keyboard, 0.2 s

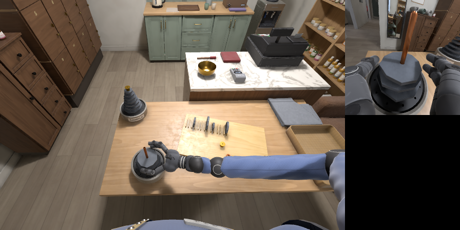R -131 787 366, -93 26 26, 24 -12 96, 118, tips 0 -72 177, 15 70 178, -15 67 178. Base. Head 0 50. Camera 1726, 0 77 64, 100 0 0

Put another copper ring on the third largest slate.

> r8 x9 thumb 0 7 0 index 0 -8 0 middle 0 -8 0
